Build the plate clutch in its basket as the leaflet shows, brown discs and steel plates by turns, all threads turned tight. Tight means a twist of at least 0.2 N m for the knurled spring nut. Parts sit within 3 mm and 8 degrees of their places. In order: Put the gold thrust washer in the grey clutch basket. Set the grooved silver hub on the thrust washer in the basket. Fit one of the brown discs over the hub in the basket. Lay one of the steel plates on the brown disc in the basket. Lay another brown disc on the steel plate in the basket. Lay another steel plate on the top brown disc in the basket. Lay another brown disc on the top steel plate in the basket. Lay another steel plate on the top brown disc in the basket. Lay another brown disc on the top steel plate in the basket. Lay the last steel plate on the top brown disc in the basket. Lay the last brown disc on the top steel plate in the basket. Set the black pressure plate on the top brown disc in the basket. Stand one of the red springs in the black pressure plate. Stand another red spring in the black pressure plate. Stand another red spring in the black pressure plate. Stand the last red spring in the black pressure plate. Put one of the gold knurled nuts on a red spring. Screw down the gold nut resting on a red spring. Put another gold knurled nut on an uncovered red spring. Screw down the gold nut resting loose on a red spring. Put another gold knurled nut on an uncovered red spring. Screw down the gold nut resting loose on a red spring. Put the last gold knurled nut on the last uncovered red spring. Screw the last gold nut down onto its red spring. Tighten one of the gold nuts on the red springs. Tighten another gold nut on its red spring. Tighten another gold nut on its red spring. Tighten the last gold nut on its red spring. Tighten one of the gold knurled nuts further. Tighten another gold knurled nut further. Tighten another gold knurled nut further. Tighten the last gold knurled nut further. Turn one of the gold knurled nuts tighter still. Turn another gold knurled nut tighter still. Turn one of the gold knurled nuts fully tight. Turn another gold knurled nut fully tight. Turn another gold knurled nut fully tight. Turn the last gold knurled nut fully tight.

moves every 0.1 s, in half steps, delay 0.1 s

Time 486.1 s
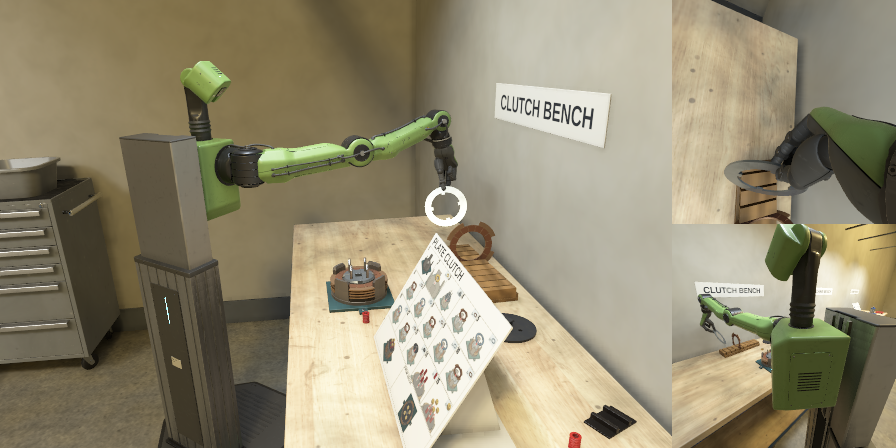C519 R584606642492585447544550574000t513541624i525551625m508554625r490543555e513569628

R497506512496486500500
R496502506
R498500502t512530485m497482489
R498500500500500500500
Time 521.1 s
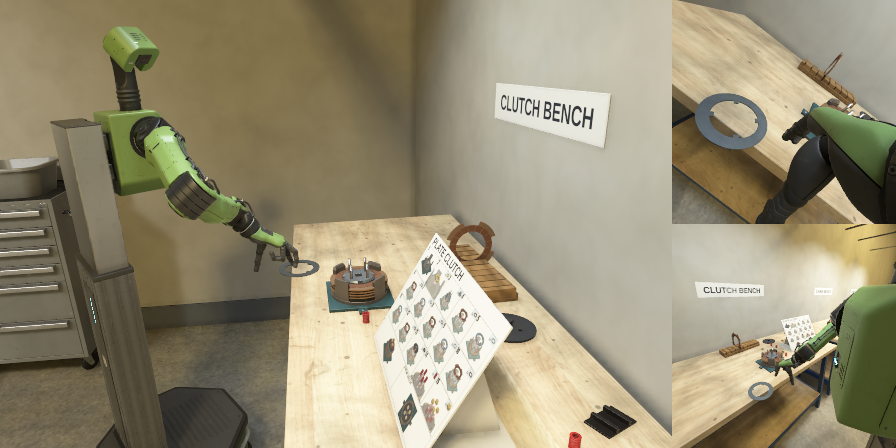C519 R446648589502600503599497516096t515488623i523601626m506606625r490540566e414570517

B500500482
hold
hold
hold
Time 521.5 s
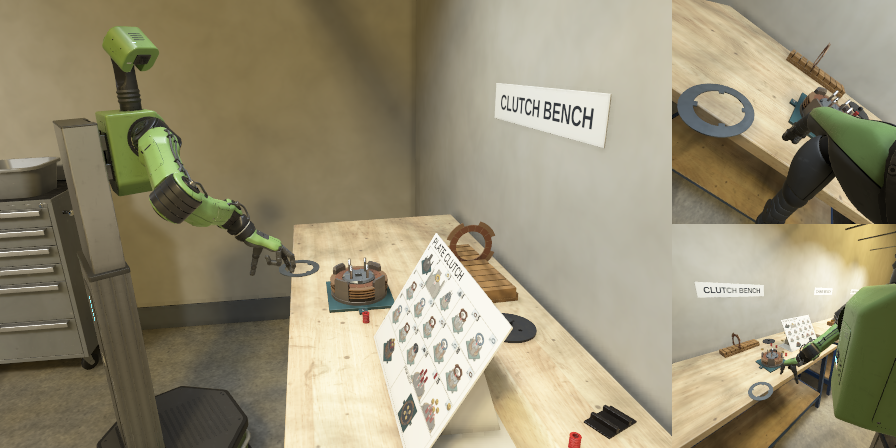C519 R445648583503600503599497511096t515488623i523601626m506606625r490540566e407571511

R498500501
hold
hold
hold
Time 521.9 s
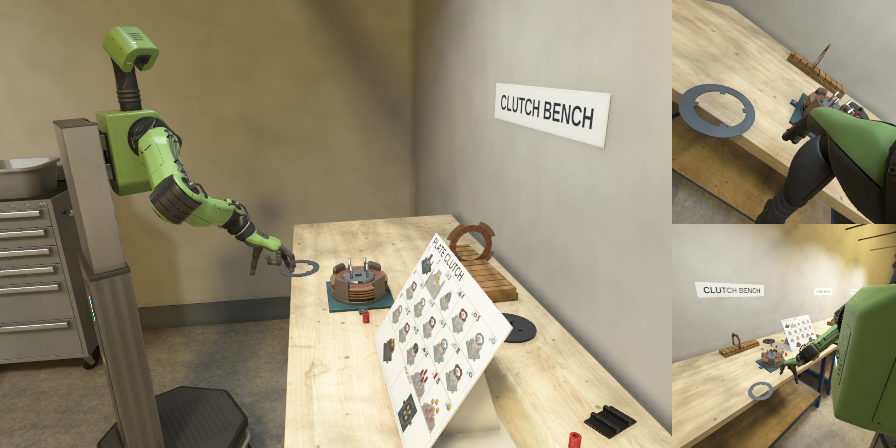C519 R445648584503600503599497512096t515488623i523601626m506606625r490540566e407571512

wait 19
R499502503495488498500t500509502i500498500m500494501
R498504505487476495500t500516501i500491499m500487500
R498506510480464492500i500493499m500487500
R497506512475456490500t500510499i500495498m500488500
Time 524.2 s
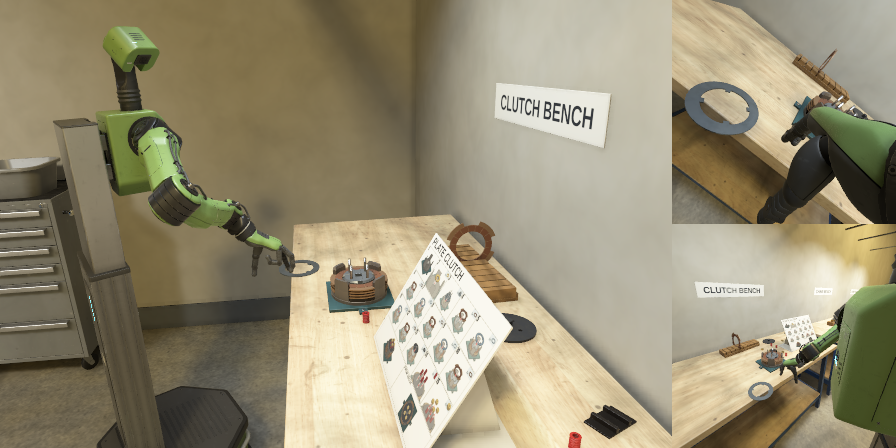C519 R445649584504600498598497520086t515497625i523596627m506600625r490540566e405573511

R496508515472452489500t500512499i500491499m500488500
R494508516472450489500t500514500i500488500m500488500
R495510518472450487500t500514500i500487500m500488500
R495510518472450487500t500510500i500488500m500488500
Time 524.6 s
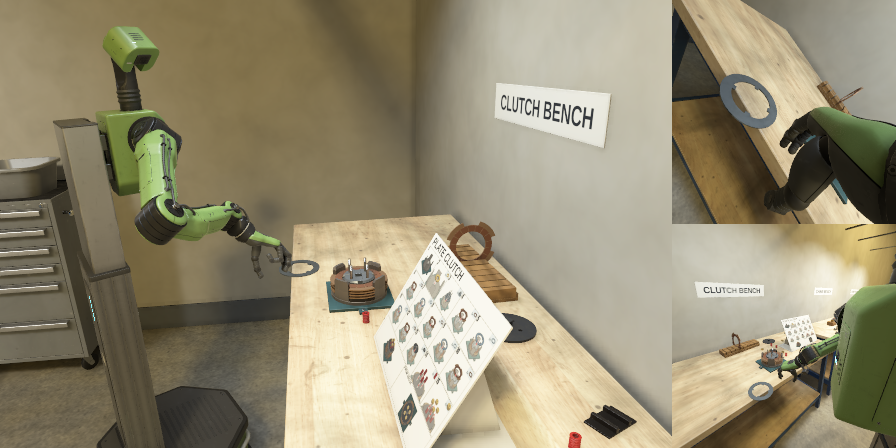C519 R444650586514597483586497552056t515513624i523584625m506583625r490540566e395584512

R491512518471450485500t500509500i500488500m500488500
R490512516471450485500t500508500i500488500m500488500
R490514516471450485500t500508500i500488500m500489500
R490514516470450483500t500508500i500495500m500495500
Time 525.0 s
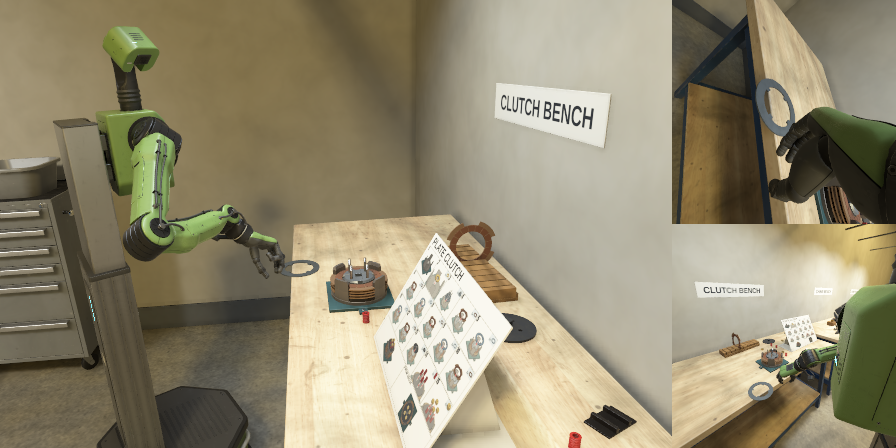C519 R443652589532590471562503579028t515525624i523569625m506568625r490540566e384596517

R487514515469450482500t500502500i500496500m500496500
R486516513469448482500t500502500
R485518511468448480500
R487518511467448478500t500506499i500496499m500497499r500500498
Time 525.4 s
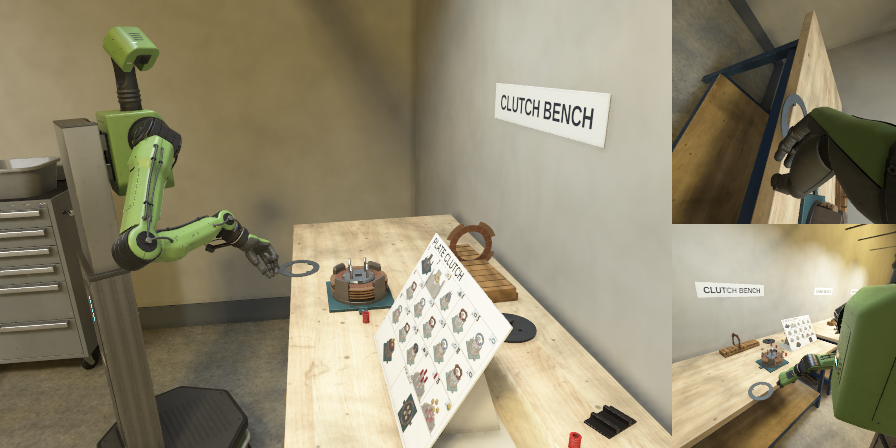C519 R442655592554578469531516594015t515531624i523561625m506561625r490540566e374604522

R489516510466448476500t500501500i500499500m500499500r500500501
R490516507466448474500t500504499i500497499m500498499r500500499
R491518504466448474500t500499500i500501500m500502500r500500501
R493518503465450473500
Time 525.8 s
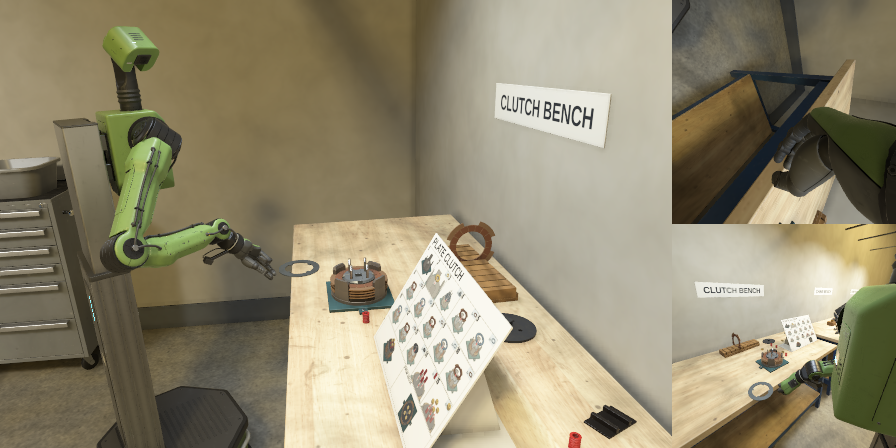C519 R440658595577560477499537593010t515534624i523559625m506559625r490540565e364607526

R494516505466450472500i500502501
R493514503466450470500t500499501
R492514502466450470500
R494514501467452467500
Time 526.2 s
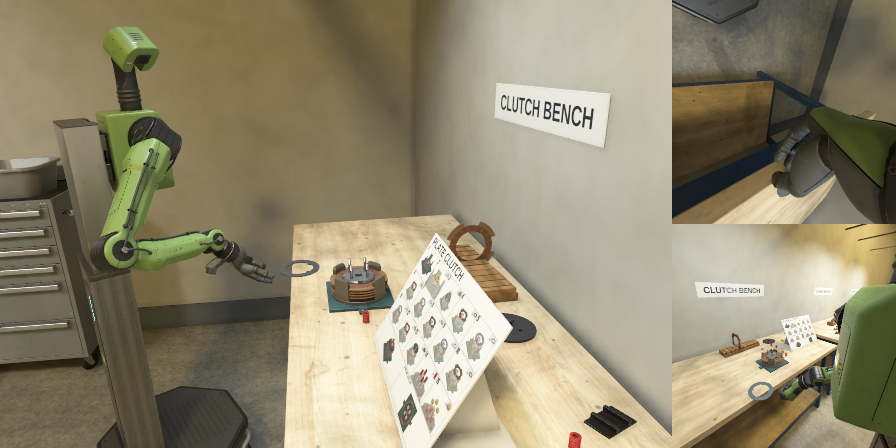C519 R440660596592539496478560577012t515533624i523560626m506561625r490540566e357608528

R494512501467452467500
R494512501466454465500
R494510501468454465500
R494510501468456465500
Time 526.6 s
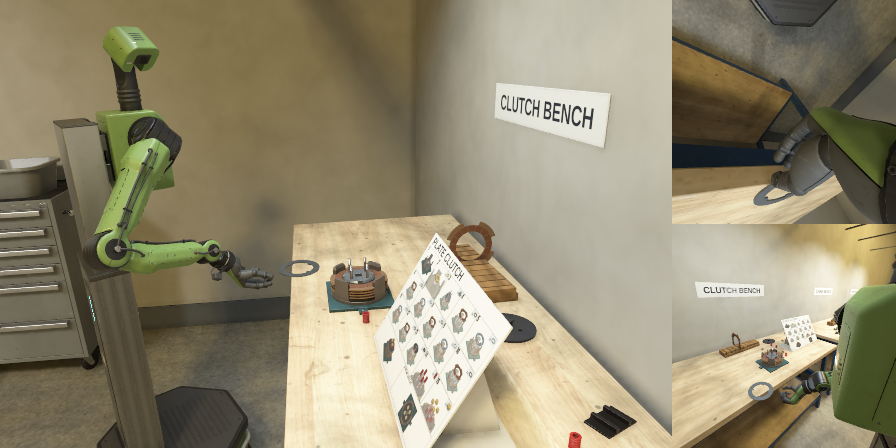C519 R438662598596519522473582550013t515533625i523560626m506561625r490540566e353606528

R493510499467456463500
R496510500466456461500
R497508499467458463500
R501508502470464465500
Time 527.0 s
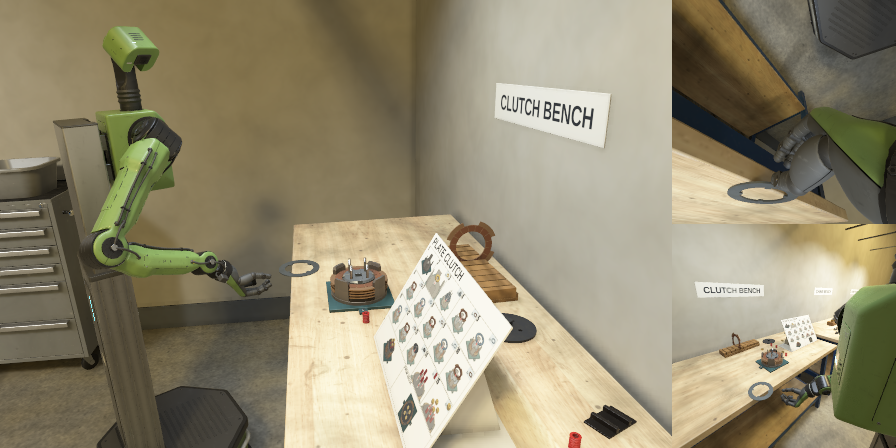C519 R437664599587502550485597521013t515533625i523560626m506561625r490540566e352605527

R509506505476474474500
R515502508484484481500
R512500507491492491500
R506500504496498497500
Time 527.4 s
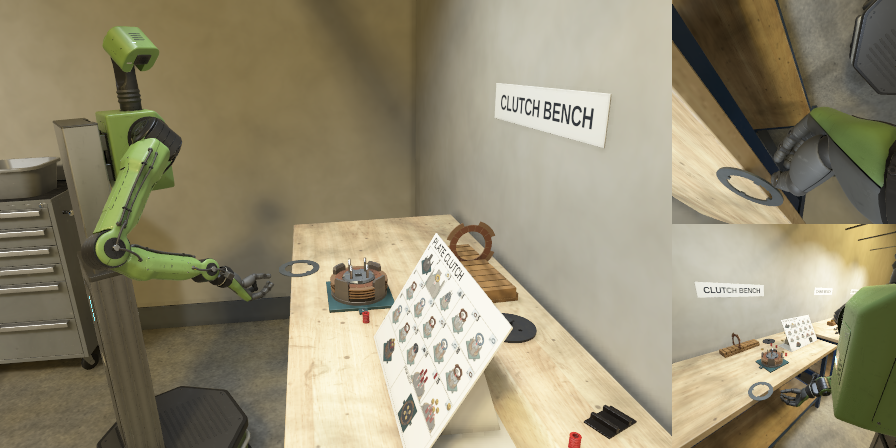C519 R438665600575496566503600503013t515533625i523560626m506561625r490540566e354606527

R501500502
hold
hold
hold
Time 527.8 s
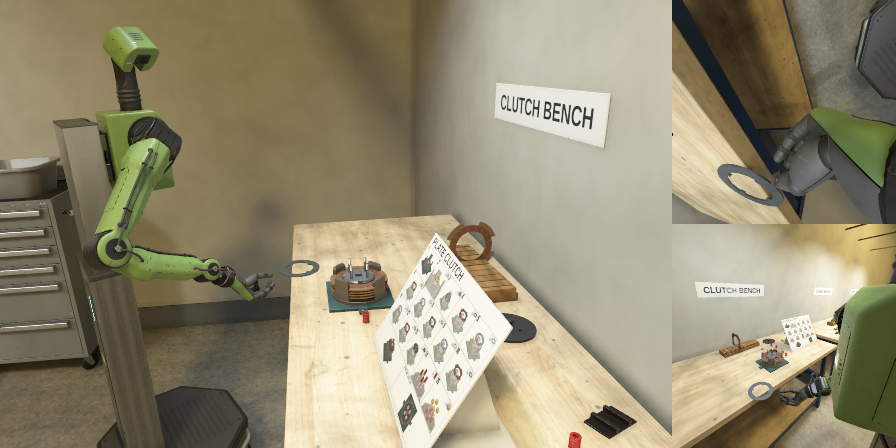C519 R439665600574496567504600501013t515533625i523560626m506561625r490540566e354606527

R510498506500502500500
R519496511500504500500
R525494515500506500500
R525496515500506500500
R521498516499506498500
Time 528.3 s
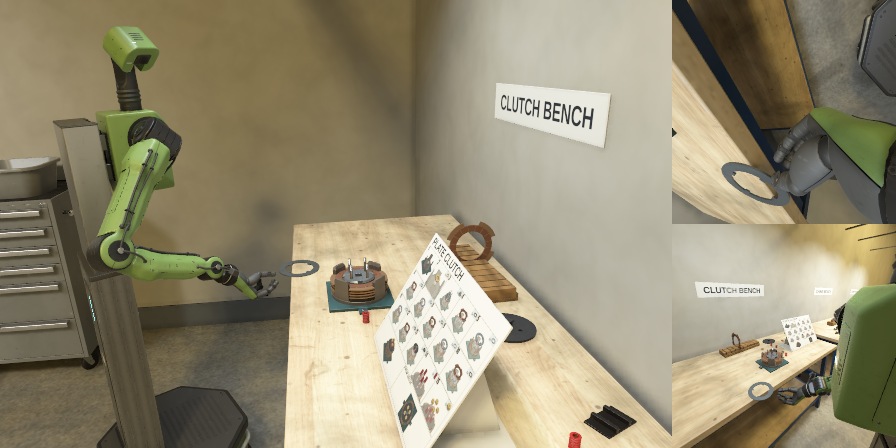C519 R442664602576496565504600501013t515533625i523560626m506561625r490540566e355609529

R516500515
R516500515499504498500
R516500515499504498500
R517500516
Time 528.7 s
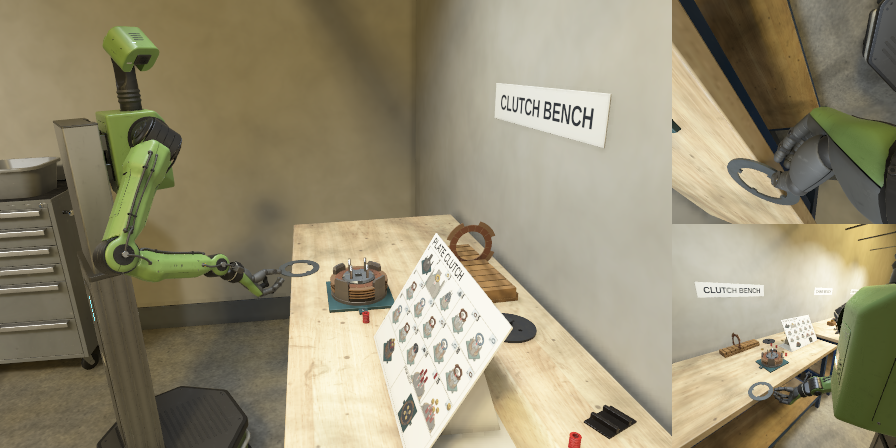C519 R446664605578496562505600500013t515533625i523560626m506561625r490540566e356613533

R514500515500504500500
R507500510
hold
R500500500
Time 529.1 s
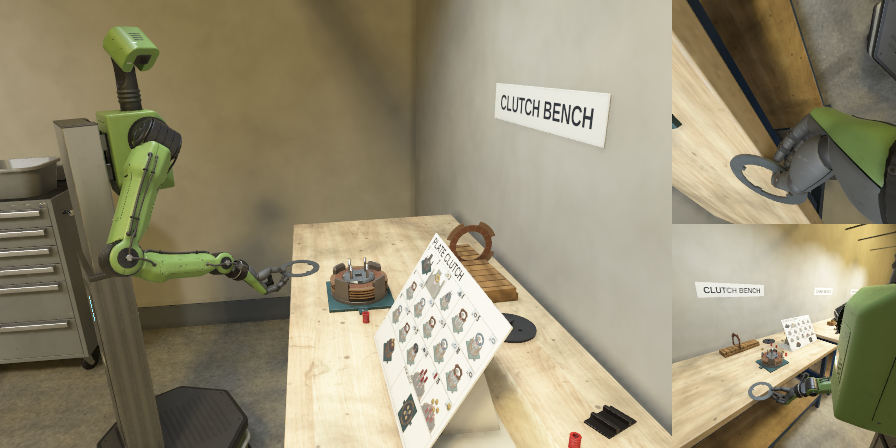C519 R449664608580495560506600500013t515533625i523560626m506561625r490540566e356616537

Rt500505500i500495500m500497501
Rt500506500i500494500m500496501
Rt500506500i500494500m500495500
Rt500505500i500494500m500494500
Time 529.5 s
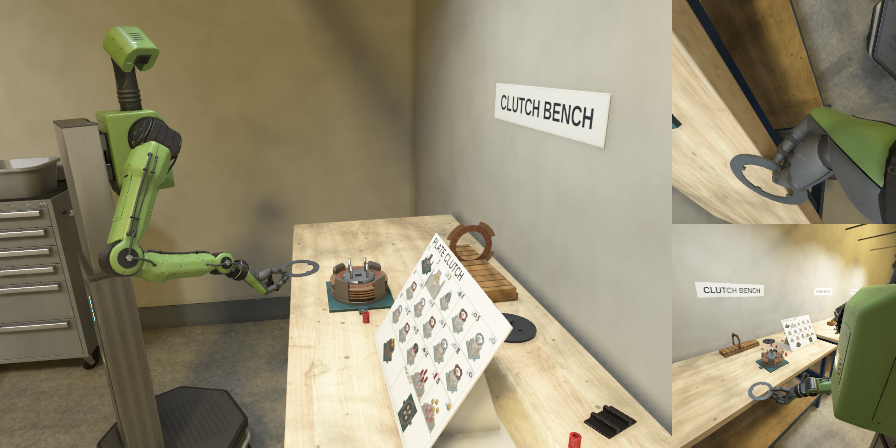C519 R449664608580495560506600500004t515538625i524556626m506558626r490540566e356616537

Rt500505500i500497500m500494500
Rt500506498i499495498m500498499
Rt501518492i498490495m499494495r500500498
Rt503529486i496485493m499489492r500500497
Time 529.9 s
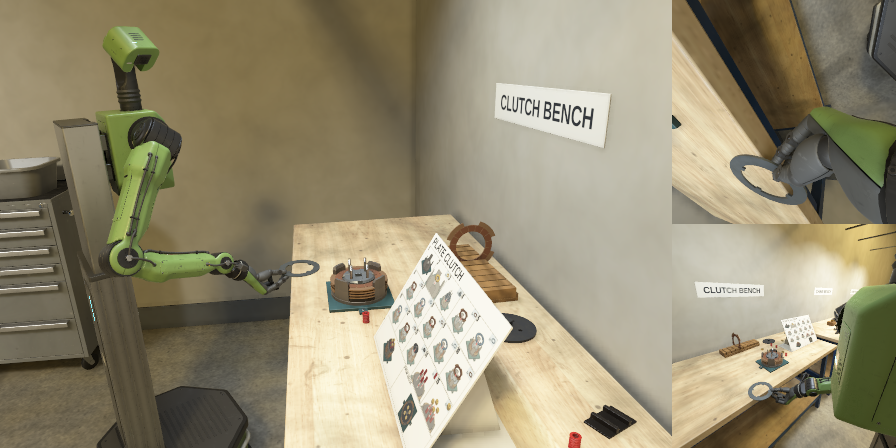C519 R449664608580495560506600500000t515540625i524554626m506554626r490540566e356616537

Rt504531484i496483492m499487492r500500497
R500498500t504530485r500500497
R500492500r500500497
R503486501m499488494r500500497
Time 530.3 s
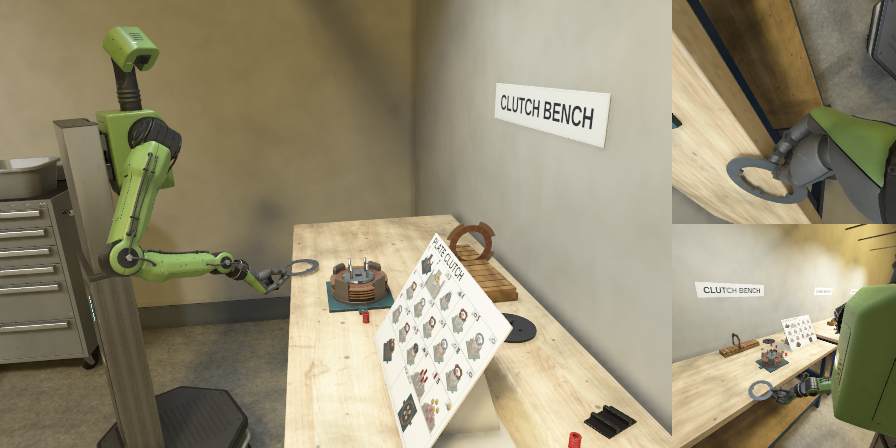C519 R449664608580495560506600500000t516541624i529552625m506553624r490540562e356616537

R503480501500498500500
R503474501r500501497
R503470501500498500500
R505468502500498500500
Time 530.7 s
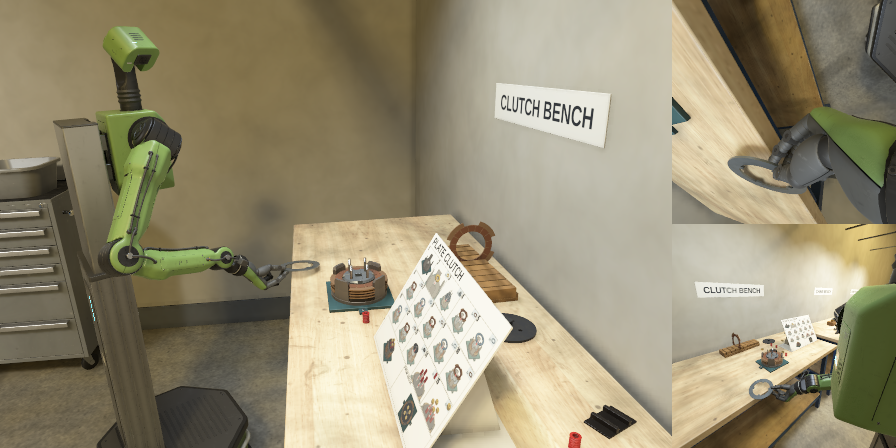C519 R449659608579496561505600500000t516540624i528551625m508554625r490541558e358614534

R506470504t504531484r500501499
R506470504499498498500
R508468503501498497500
R511466504502498499500t505532484i492486493m497487493r500501499
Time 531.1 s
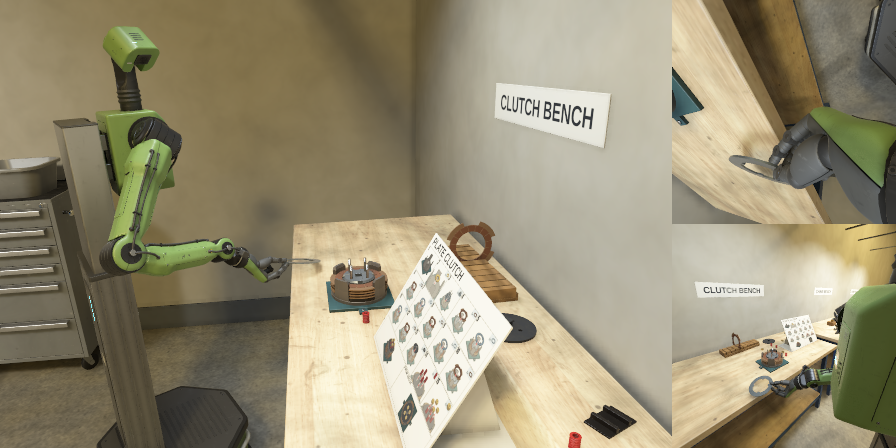C519 R450653608578496563505600500000t516540624i528551625m508554625r490542557e361611530

R514464502
R517462503
R518464505501498497500
R515468504
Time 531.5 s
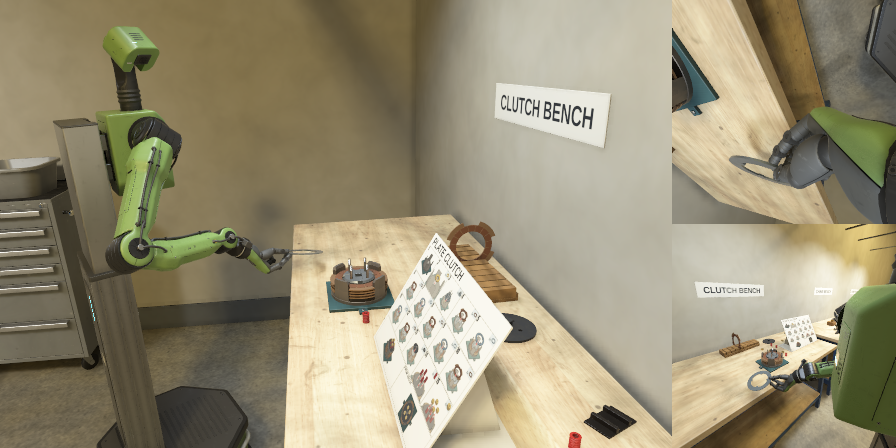C519 R453645608577496563504600500000t515540625i528550625m507554625r490543556e368607525

R511474504t507532484i492485493
R508482503
R504488503
Ri501485493m499489494e503500501
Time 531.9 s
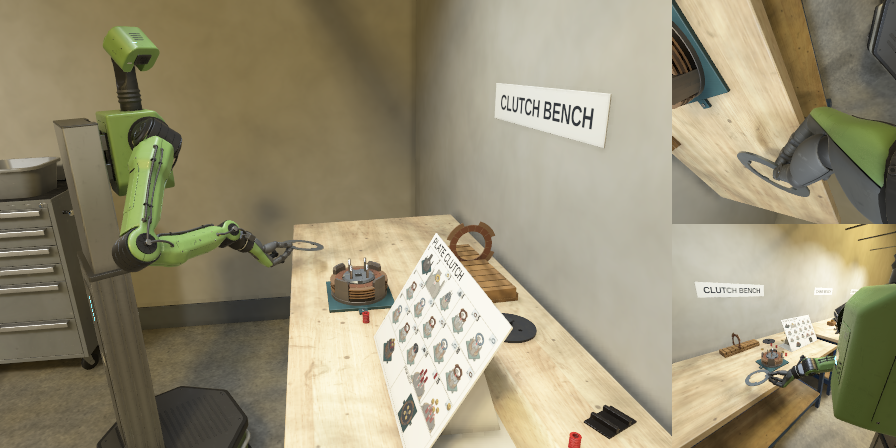C519 R455641608577496564505600500000t516541625i518553625m506553624r490543556e374604522

Re505506497
Re512510492
Rt502531484i498483493m499490495e514510491
R501500502500500500500e514508491
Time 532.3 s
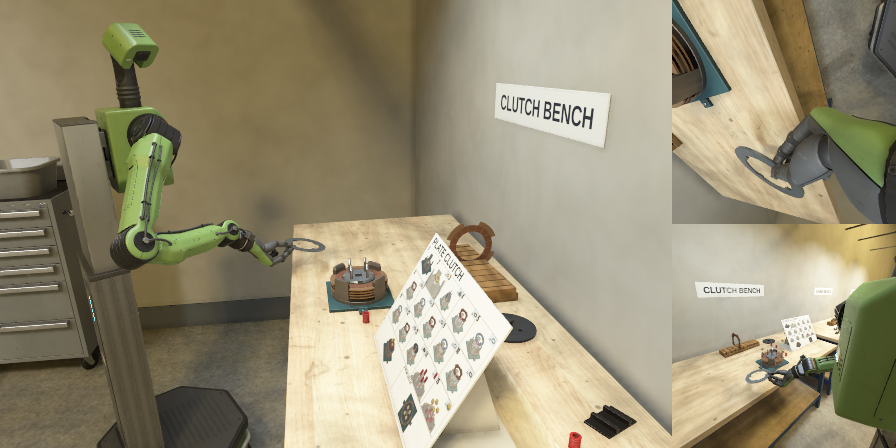C519 R455640608577495564505600500000t519541625i523553625m506552624r490543556e373603523

Re514508491
hold
R504496500t500531484i495484492
R509496496500504500500
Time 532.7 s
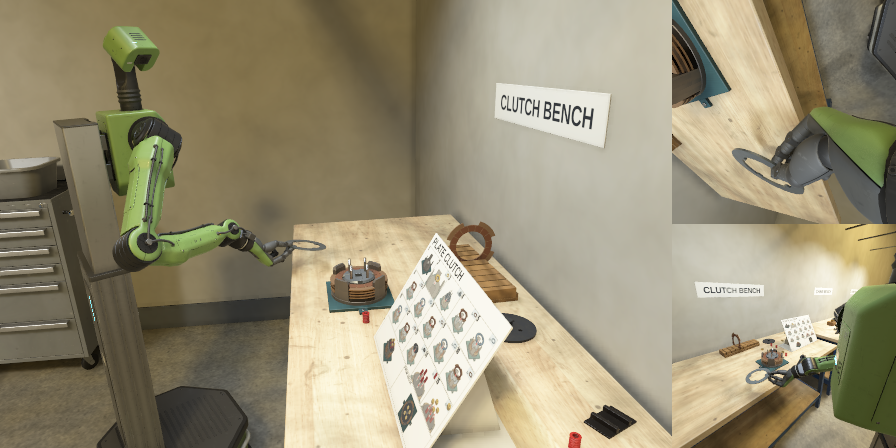C519 R455640608577496564505600500000t519540625i524553626m506553624r490543556e375604522

R518492491499506503500
R524490486497508504500
R529486482495510503500
R534482479495514503500t500531484m500491495
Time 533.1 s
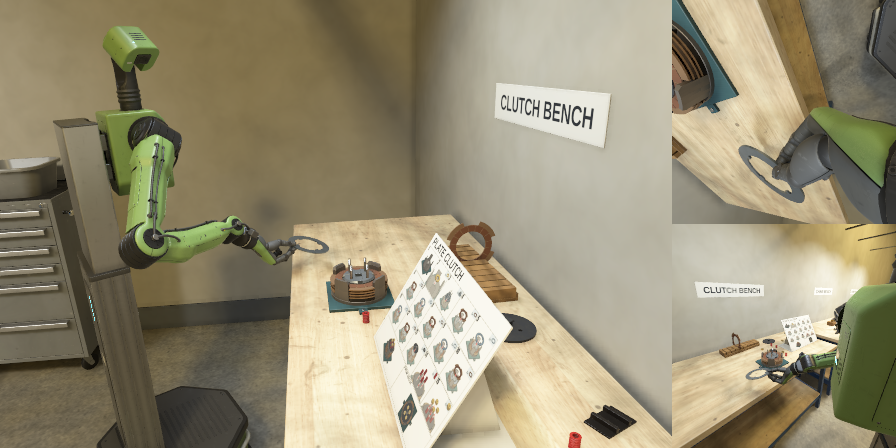C519 R459639606580499560502600498000t517541624i519554625m505552624r490543556e380602521

R541476474495516503500
R545470469494518501500
R550466465493522499500
R553464462495524498500t499531484
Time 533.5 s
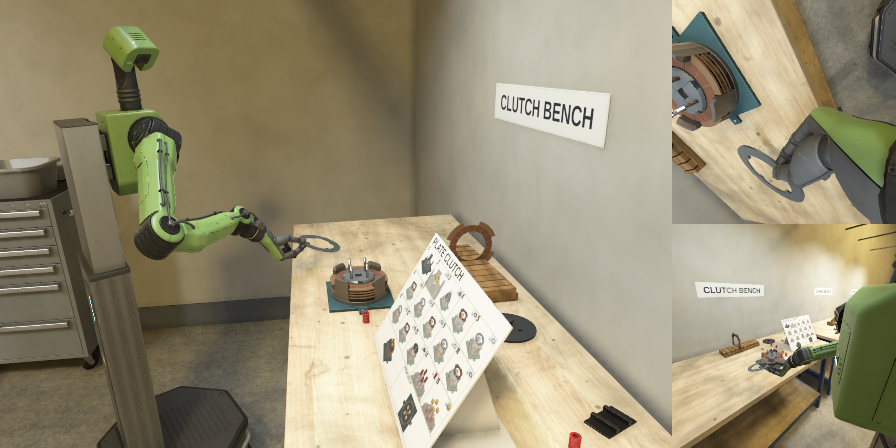C519 R468634599586504551500600493000t517541624i519554625m506552624r490543556e392594517

R551464458494526496500
R551464453496526495500
R549468450496526495500
R547472446497528495500
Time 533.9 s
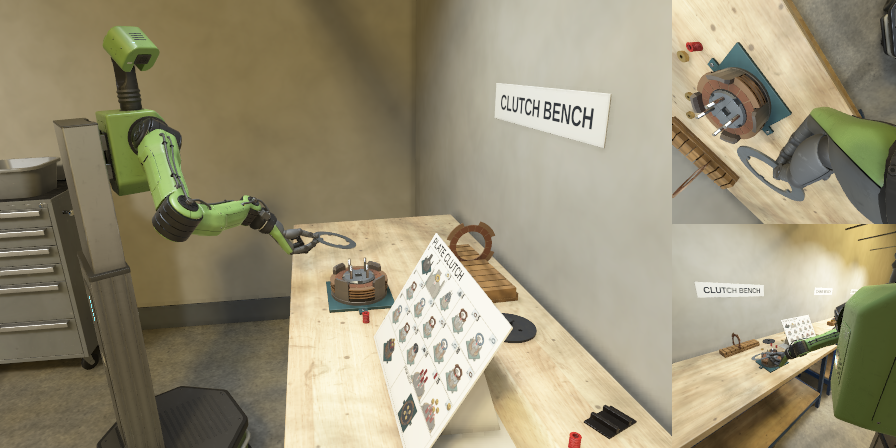C519 R479626589594504534500599489000t516541624i519554625m506553624r490543556e405583515

R543480446500528496500t498531484i501482492
R538486446501524497500
R533494449501522497500
R527502454504520498500e538444510
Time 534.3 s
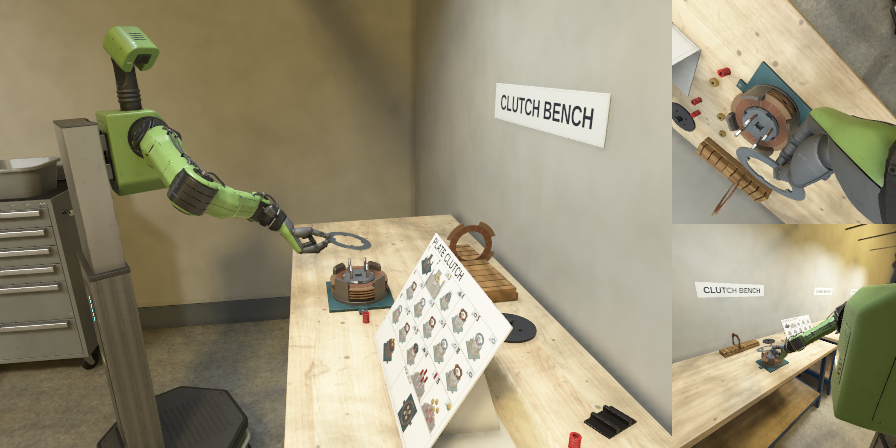C519 R488623577599502516500599488000t515541624i518554625m506553624r490543556e416568515

R521508461506518499500e535448512
R516510468505512502500e532452516
R510510475505510502500e520468510
R505508482t498530484e510484506
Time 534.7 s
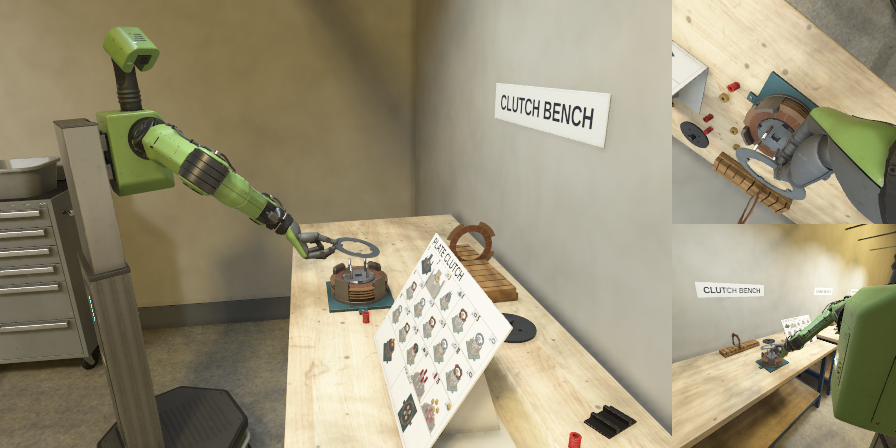C519 R492625569600502505498600492000t515541624i518554625m506553624r490543556e423557518

R504506489503504501500e505494502
Re503498501
R500500500
hold
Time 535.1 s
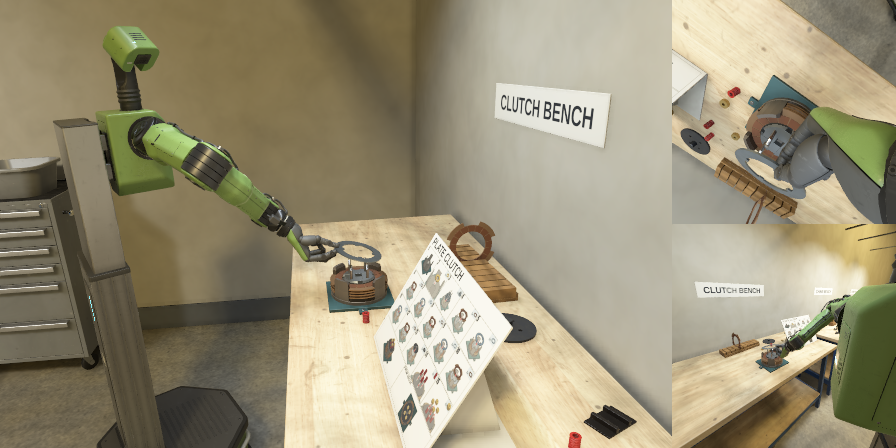C519 R493626567600503502497600494000t515541624i518554625m506553624r490543556e425555519

R500498500499500498500
Rt497531484m499490496
hold
hold
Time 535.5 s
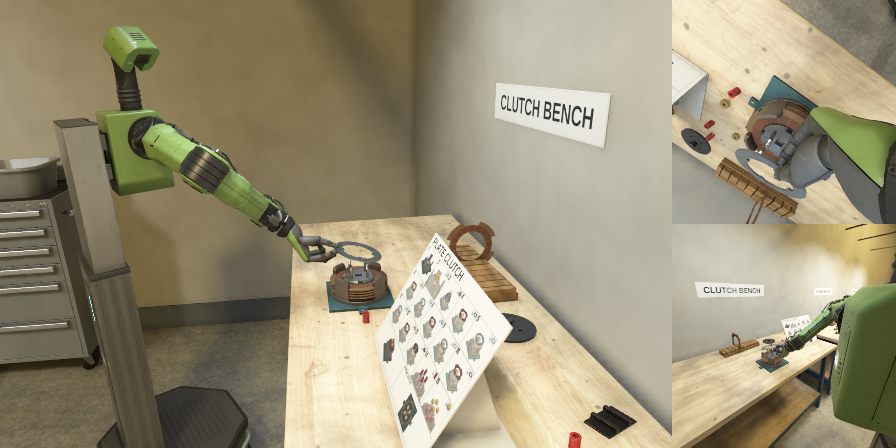C519 R493626566600503502497600493000t514541624i518554625m505553625r490543556e423556518

hold
R499496503
hold
R499496503
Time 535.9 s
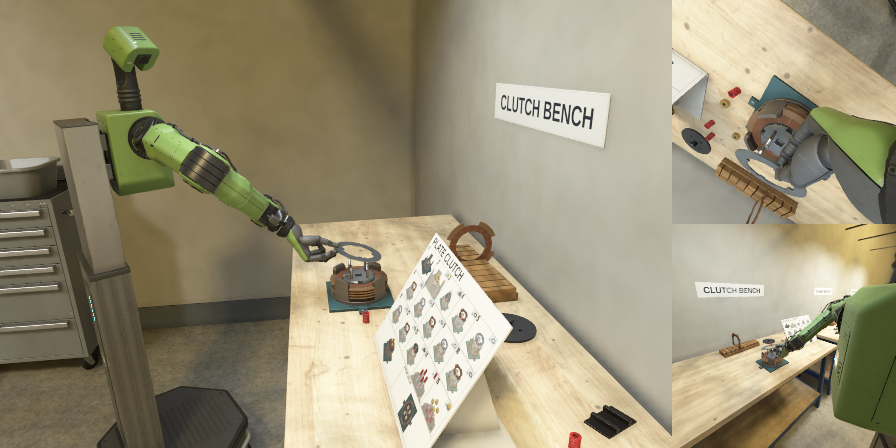C519 R493626567600503502497600493000t513541624i518554625m505553625r490543556e423556518

hold
hold
hold
R501500493497502499500t497530484i501481492
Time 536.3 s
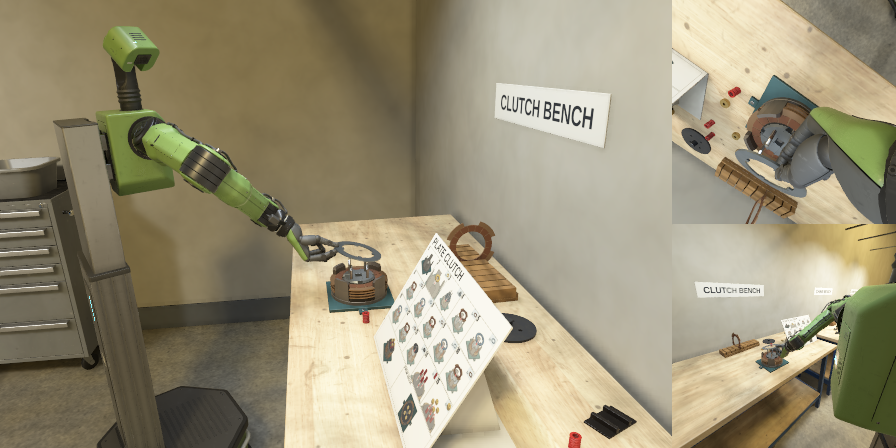C519 R493626567600503502497600493000t513541624i518554625m505553625r490543556e424556518

R503504483496504497500
R505514482i500483493
R503522488t499531484i499490496m501489494
R501526497i499493497m501487492
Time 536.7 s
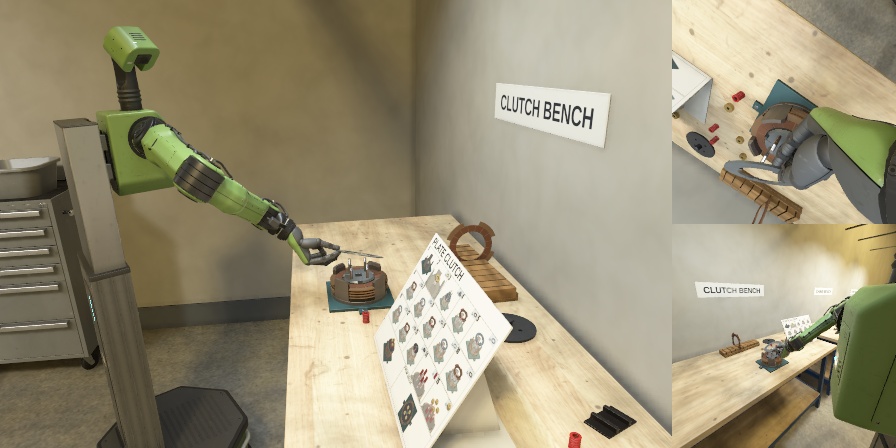C519 R494628564600502500498600491000t508541623i523550625m505556626r490543556e420561516

R500528504500498500500t505529485i499494497m500485491
R500524509t508526488i499495498m498481490
R503518510502498499500t513521490m495478488
hold
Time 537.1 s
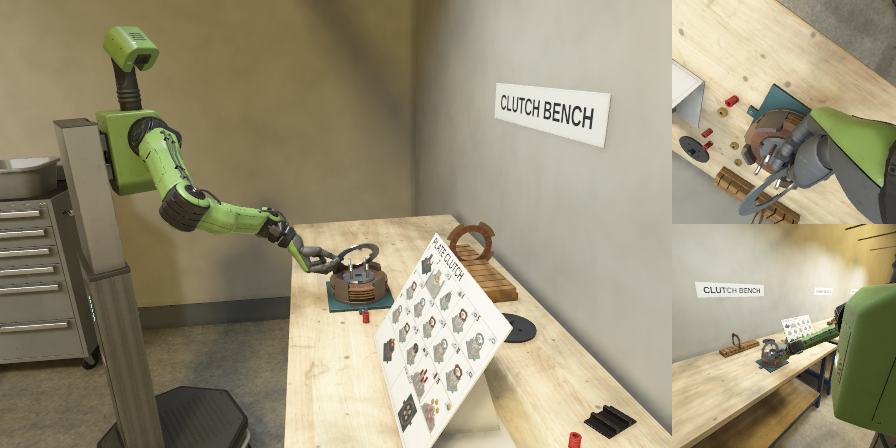C519 R493634564600503500497600491000t501550619i523546623m506559627r490543556e410577515

R503502507t517520492i499500500m499479489
Rt517519491m497476486
Rt517519491i499497498m496475485
Rt517519491i499495497m496476486
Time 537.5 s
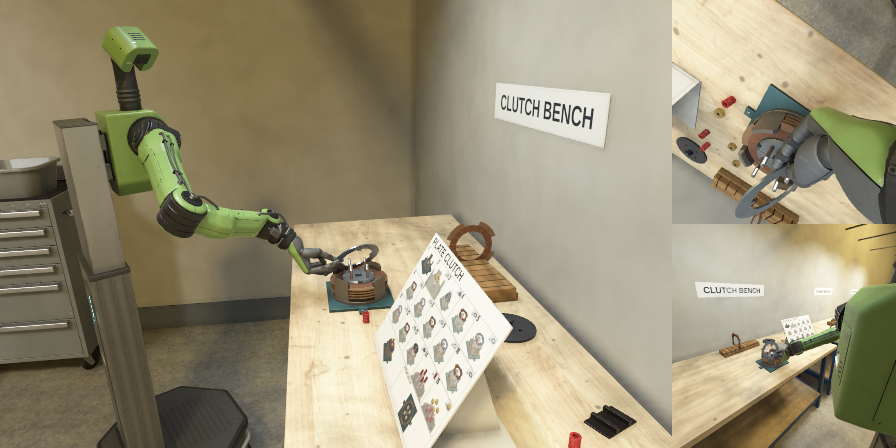C519 R493635564600503501497600492000t503550620i523548624m508558627r490543556e408581516

R504500503502502499500t519520491i499495498m498480489
R504500503504506498500t520521490i498497499m498480489
R504498505504508498500t522522490
R504498505504508498500t523523489i498494497m500480489
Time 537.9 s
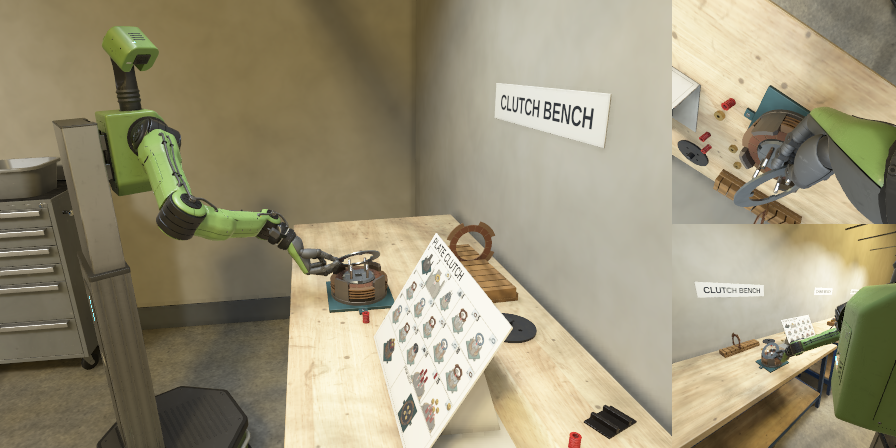C519 R493635564600503498497600494000t503548620i523549624m507559627r490543556e407582516

R503500505505510497500t522522489i498492496m497474484
R503498505505510497500t522522489i498491496m497477486
R503500505505510497500t523523489m499479488
R503500505505510497500t524523488m498478487
